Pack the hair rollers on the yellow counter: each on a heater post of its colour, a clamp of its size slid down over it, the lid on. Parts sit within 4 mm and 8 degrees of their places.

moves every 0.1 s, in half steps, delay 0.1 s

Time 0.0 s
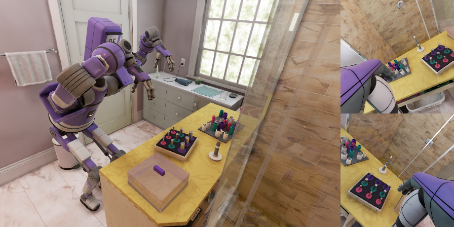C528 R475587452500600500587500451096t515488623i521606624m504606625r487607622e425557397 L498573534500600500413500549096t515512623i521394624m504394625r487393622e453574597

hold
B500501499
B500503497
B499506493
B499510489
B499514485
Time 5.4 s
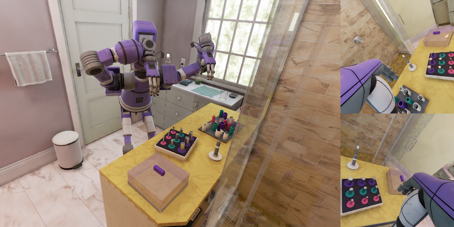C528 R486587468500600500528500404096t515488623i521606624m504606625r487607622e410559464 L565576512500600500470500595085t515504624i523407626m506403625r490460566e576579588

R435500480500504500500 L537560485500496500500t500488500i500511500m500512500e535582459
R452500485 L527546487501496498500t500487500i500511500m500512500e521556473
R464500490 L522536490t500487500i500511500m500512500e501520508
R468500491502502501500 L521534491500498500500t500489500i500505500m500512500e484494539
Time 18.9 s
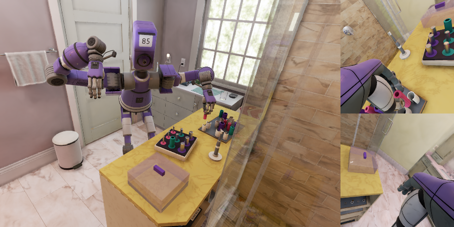C528 R424587450500600500516500401096t515488623i521606624m504606625r487607622e358581480 L567627492500600500469500595012t515467624i524441626m507439625r490459558e580593586

L415490424
L417490425499502502500
L414490425r500499499e506542344
L414490425500502500500e491530346
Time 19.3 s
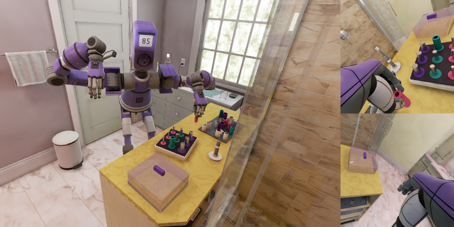C528 R424587450500600500516500401096t515488623i521606624m504606625r487607622e358581480 L549625476499600500470500595012t515467624i524441626m507439625r490458556e586604555

L413488424e477516350
L415490424500502500500e463512359
L415490424e454506370
L416492426500502500500e451490389
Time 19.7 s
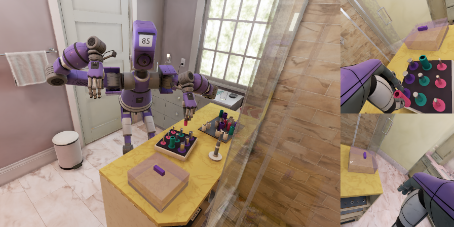C528 R424587450500600500516500401096t515488623i521606624m504606625r487607622e358581480 L532623460500600500470499596012t515467624i524441626m507439625r490457556e579607525

L414490425498504499500e446474400
L417490428e440474411
L423494430e438486419
L428498437e440490432
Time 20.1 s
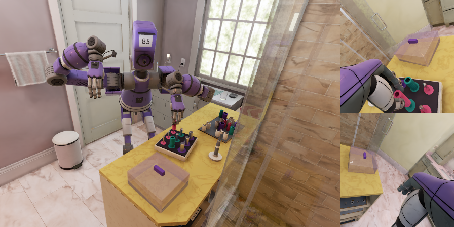C528 R424587450500600500516500401096t515488623i521606624m504606625r487607622e358580480 L514621445500600500472500596012t515467624i524441626m507439625r490457556e566602506

L443506450
L462508467
L483508486499502502500
hold
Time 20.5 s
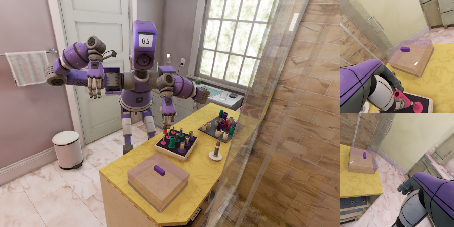C528 R424587450500600500516500401096t515488623i521606624m504606625r487607622e358581480 L506622438500600500472500596012t515467624i524441626m507439625r490457556e559602498

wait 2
L500500500
hold
L500502500t503489497i498508497
L497510500
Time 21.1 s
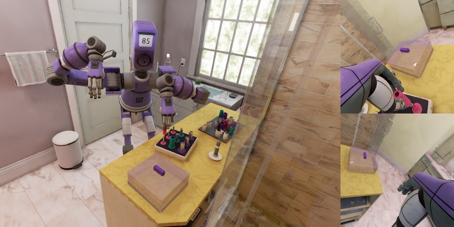C528 R424587450500600500516500401096t515488623i521606624m504606625r487607622e358581480 L506622438500600500473500596012t515467624i524441626m507439625r490457556e559602498

L496518499
L496522499
L498522499
L500524500
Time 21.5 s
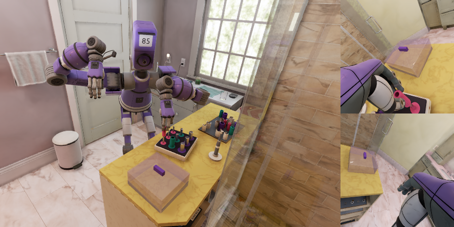C528 R424587450500600500516500401096t515488623i521606624m504606625r487607622e358581480 L505626437500600500473500596012t516467624i524442625m507439624r490457556e559605498

L502530501
L502534501
L502536501
L502534501
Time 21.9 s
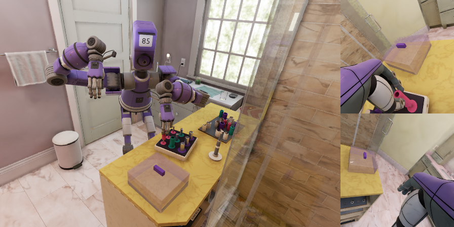C528 R424587450500600500516500401096t515488623i521606624m504606625r487607622e358581480 L505632437500600500473500596012t516467624i524442625m507439624r490457556e560609500

L502528501
L500518500m499503500
hold
hold
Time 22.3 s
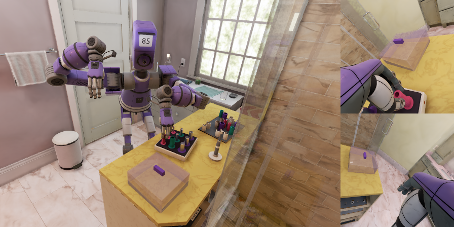C528 R424587450500600500516500401096t515488623i521606624m504606625r487607622e358581480 L505637438500600500473500596012t516467624i524442625m506439625r490457556e560611500

hold
L500500500t501494499i499504499m500501500
L500498500t500499500i501500500m501500500
Lt500501500i500499500m500499500
Lt500501500i500498500m500498500
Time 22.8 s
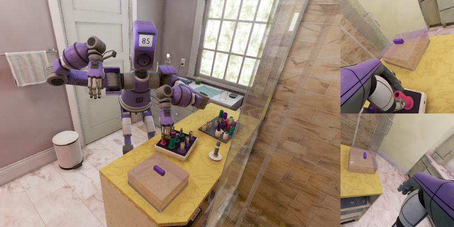C528 R424587450500600500516500401096t515488623i521606624m504606625r487607622e358581480 L505637438500600500473500596015t515469625i525441626m506439626r490457556e560611500

Lt500502500i499498500m500497500
L500496500t500502500i500497500m500497500
L500480500t500507500i500492500m500494500r500501504e500482497
L502458501500498500500t500505500r500502506
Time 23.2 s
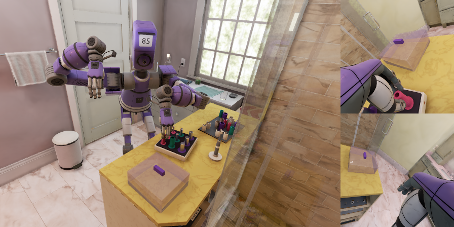C528 R424587450500600500516500401096t515488623i521606624m504606625r487607622e358581480 L505635438500600500473500596022t515472625i524436626m506435626r490458557e560610500

L512436508500496500500r500502508
L528424516500492500500e515446510
L558444534500484500500r500500504e538446536
L581472550500478500500r500500502e555458561
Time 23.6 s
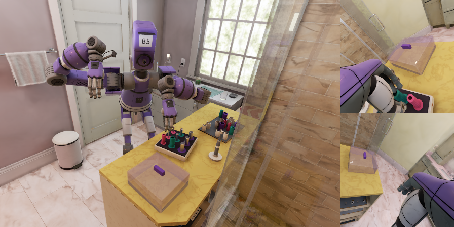C528 R424587450500600500516500401096t515488623i521606624m504606625r487607622e358581480 L511622441500600499467500594029t515475625i524431626m506431626r490460565e564600503

L593498557501476498500e562478575
L596508560500474500500e558490582
L593514560502474501500
L595512559502474501500
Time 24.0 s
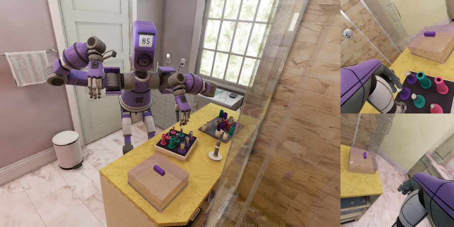C528 R424587450500600500516500401096t515488623i521606624m504606625r487607622e358580480 L531622453499600499450500587029t515475625i524431626m506431626r490460566e576598520

L595514559501474498500
L593514557501472498500
L593514557501472498500
L596514560501474498500
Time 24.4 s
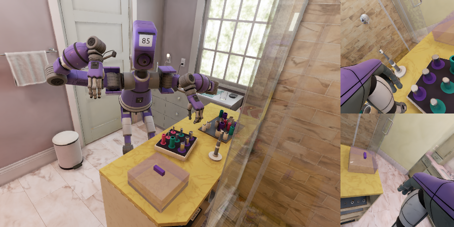C528 R424587450500600500516500401096t515488623i521606624m504606625r487607622e358580480 L551626466500600500434500575029t515475625i524431626m506431626r490460566e583600538

L596514560500474500500
L592514559500474500500
L593514557500474500500
L595512559500474500500
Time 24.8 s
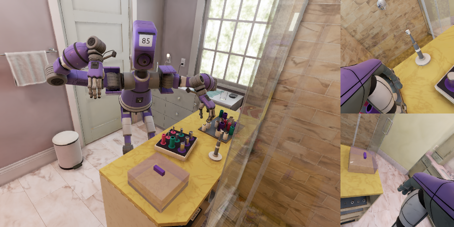C528 R424587450500600500516500401096t515488623i521606624m504606625r487607622e358580480 L571628478500600499421500562029t515475625i524431626m506431626r490460566e586600558

L595514559503474500500
L595514559501474498500
L595514559500474500500
L593516560500474500500
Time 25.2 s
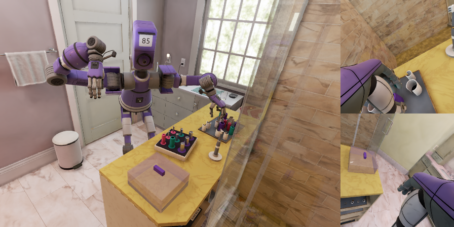C528 R424587450500600500516500401096t515488623i521606624m504606625r487607622e358580480 L591631491500600500411500546029t515475625i524431626m506431626r490460566e584598575

L586518554500476500500
L580522548501476498500e489496540
L559524536500482497500e492504527
L536524523498490499500
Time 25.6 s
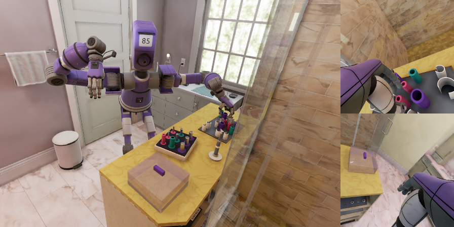C528 R424587450500600500516500401096t515488623i521606624m504606625r487607622e358581480 L607636501500600500405500531030t515475625i524431626m506431626r490460566e581597584

L515514510500496500500
hold
hold
hold
hold
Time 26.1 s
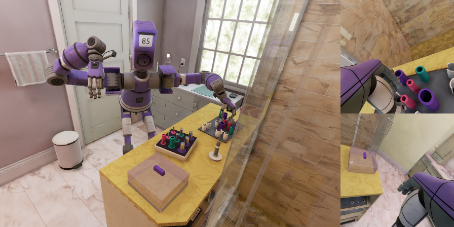C528 R424587450500600500516500401096t515488623i521606624m504606625r487607622e358581480 L608638502500600500404500529030t515475625i524431626m506431626r490460566e581598585

L500512497
L500526497t500496500i499504500m500503500
L500532497t500490500i499510500m500509500
L500528500t500494500i500506500m500511500
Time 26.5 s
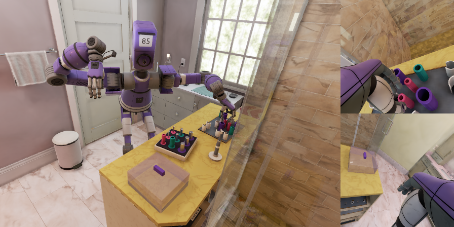C528 R424587450500600500516500401096t515488623i521606624m504606625r487607622e358581480 L608642501500600500404500529022t515471625i524435626m506435626r490460566e581598585

L500516500t500494500i500507500m500506500
Lt500497499i500502499m500501499
L500502500t500492498i499504499m500501499r500500499
Lt501488496i499505498m500504498r500500497
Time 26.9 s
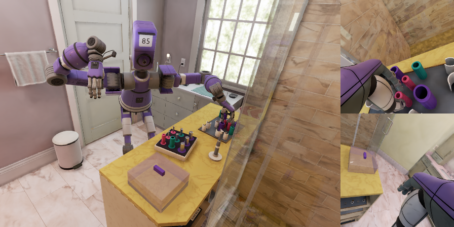C528 R424587450500600500516500401096t515488623i521606624m504606625r487607622e358581480 L608644501500600500404500529014t515468625i524440626m506439625r490460565e581598585

Lt501488496i499506498m500505498
L500498500t501488497i499507498m500506498r500500497
L500482500t501492498i499505498m500504498r500500497
L497460497500502500500
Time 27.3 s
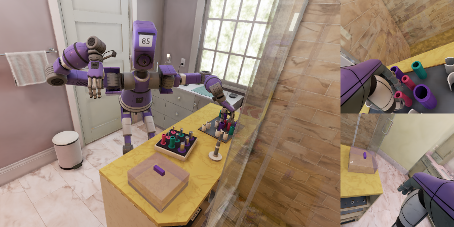C528 R424587450500600500516500401096t515488623i521606624m504606625r487607622e358581480 L608642502500600500404500529013t515467624i524440626m506440625r490460561e581598585

L487432491500504500500i499505499r500500497
L473416485500510500500m500504499
L453416475500516500500r500499497
L432430465500524500500
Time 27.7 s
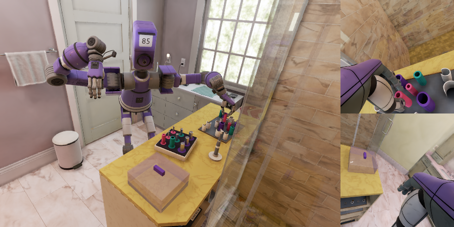C528 R424587450500600500516500401096t515488623i521606624m504606625r487607622e358581480 L603627498500600500407500536013t516467624i524440626m506440625r490459558e582597581

L415450455500530500500t500490497
L407472451500532500500t500489497i499506498m500505498r500499499
L400486447500534500500t500490497
L400494447500534500500t500492498i499505498m500504498r500499499
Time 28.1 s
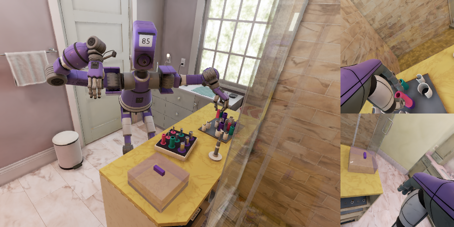C528 R424587450500600500516500401096t515488623i521606624m504606625r487607622e358581480 L584620489500600500417500556013t515467624i524440626m507440625r490458556e585598570

L403498447502534501500t500491497e510500434
L401500449502534501500
L400500447499536502500t500491498
L400500447499536502500
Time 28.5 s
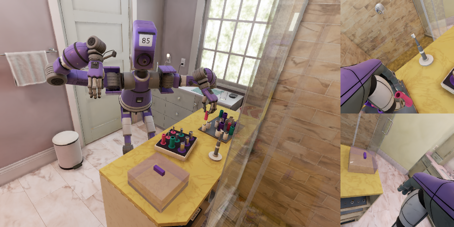C528 R424587450500600500516500401096t515488623i521606624m504606625r487607622e358580480 L564619478500600500433500574013t515467624i524440626m507440625r490457556e586599555

L400498447500534500500e493498414
L401498449500534500500
L400498447500534500500
L400500447500536503500
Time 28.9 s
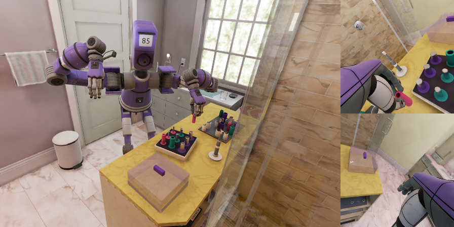C528 R424587450500600500516500401096t515488623i521606624m504606625r487607622e358580480 L543619467501600500453500588013t515468625i524440626m507440625r490457556e583599537

L401500446499536502500
L406500450499534502500e465494422
L407502451500532500500
L416504456500528500500
